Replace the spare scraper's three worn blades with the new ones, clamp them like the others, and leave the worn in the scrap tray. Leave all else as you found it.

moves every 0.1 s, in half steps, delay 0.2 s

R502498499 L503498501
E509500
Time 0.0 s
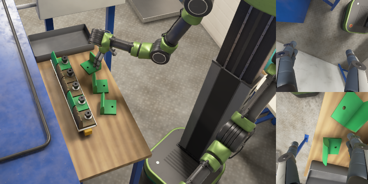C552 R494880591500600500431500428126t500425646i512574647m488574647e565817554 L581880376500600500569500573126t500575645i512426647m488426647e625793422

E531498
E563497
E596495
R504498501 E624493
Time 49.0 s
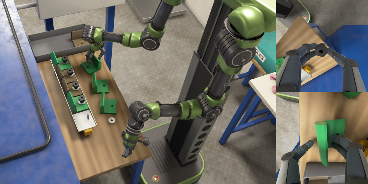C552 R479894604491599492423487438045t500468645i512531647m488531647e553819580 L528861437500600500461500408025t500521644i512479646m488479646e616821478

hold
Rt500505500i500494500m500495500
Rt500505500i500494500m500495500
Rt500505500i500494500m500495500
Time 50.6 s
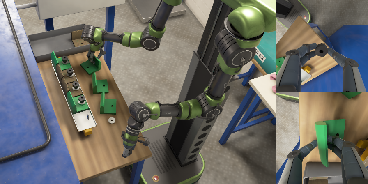C552 R479894604491599492423488438016t500482645i512516647m488516647e553820580 L528861437501600500461500408025t500521645i512480646m488479646e616821478

R500402487502468505500
R499380471502448505500
R497374452504432506500
R492382429503422504500
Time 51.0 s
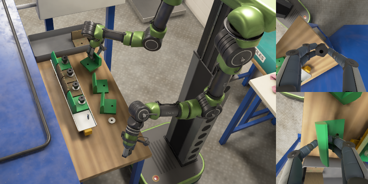C552 R478884603490599491430487430016t500483645i512516647m488516647e555820579 L528861437501600500461500408025t500521645i512480646m488479646e616821478

R491398413502418501500
R487416403499416497500
R485432397498416495500
R484444395498416495500
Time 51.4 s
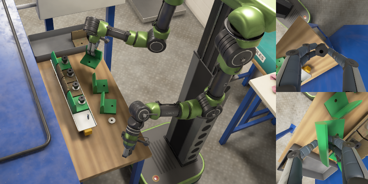C552 R477865591493599489467487406016t500483645i512516647m488516647e560820577 L528861437501600500461500408025t500521645i512480646m488479646e616821478

R484454395500416496500
R488462396501416498500
R488470396500416500500
R488476396497418501500
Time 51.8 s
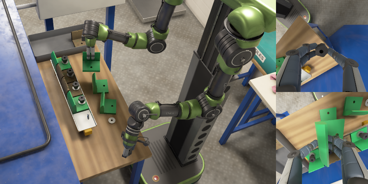C552 R474856574502599488514488402016t500483645i512516647m488516647e558820576 L528862437501600500461500408025t500521645i512480646m488479646e616821478

R488480396497418501500
R486484396497416501500
R486486396500416500500
R487490394500416500500
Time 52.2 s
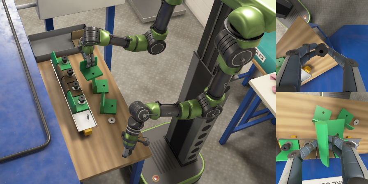C552 R472853557507599490558488420016t500483645i512516647m488516647e557820574 L528861437501600500461500408025t500521645i512480646m488479646e616821478

R488492392498416499500
R485494388497416501500
R485496384497416501500
R485500379497418501500
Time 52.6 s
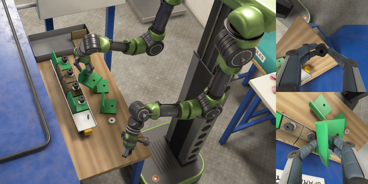C552 R469851539512599495589487456016t500483645i512516647m488516647e553819570 L528862437501600500461500408025t500521645i512480646m488479646e616821478

R484502372500418500500t500523489m500481491
R484504368500420500500
R482508363497426501500
R485510375497438501500
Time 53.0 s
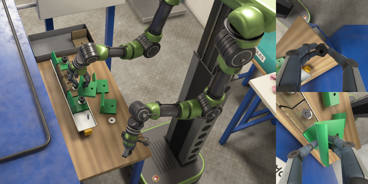C552 R466852519513599501599487503016t500483645i512516647m488516647e548818565 L528861437501600500461500408025t500521645i512480646m488479646e616821478

R488508396497454501500
R492506429498470499500
R498502462498484499500
hold
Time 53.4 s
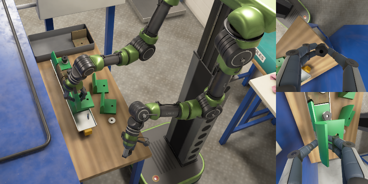C552 R463854499511599505592488536016t500483645i512516647m488516646e540814556 L528862437501600500461500408025t500521645i512480646m488479646e616821478

R501496498
hold
hold
hold
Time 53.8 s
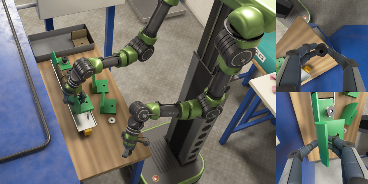C552 R463854495511599505590487541016t500483645i512516647m488516646e539813553 L528862437500600500461500408025t500521645i512480646m488479646e616821478

hold
R501498503
R502498505
hold
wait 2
